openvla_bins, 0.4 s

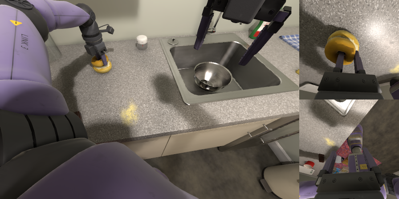R 123 -87 199, 0 58 81, 81 48 -34, 68. L -215 -175 529, 0 58 82, 81 48 -34, 23. Camera 381, 0 -58 -82

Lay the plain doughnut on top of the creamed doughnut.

128 128 128 128 128 128 255 127 128 129 128 128 128 88
